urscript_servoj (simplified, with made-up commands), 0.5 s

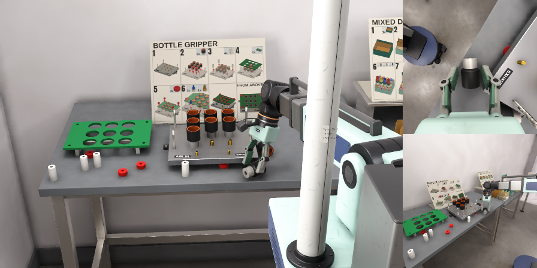R joints -13 81 64 64 19 -88 -111, 573 199 42, -19 29 -94, 84 54 0, 51. Torso joints 698. Camera -847 385 923, 88 -2 -48, -4 -100 -3
servoj([-0.2324, 1.4140, 0.064, 0.064, 0.3291, -1.5404, -1.9441])
rq_move(120)
set_torso([0.698])

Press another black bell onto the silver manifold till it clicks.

servoj([-0.2323, 1.3872, 0.066, 0.066, 0.3299, -1.5149, -1.9534])
rq_move(170)
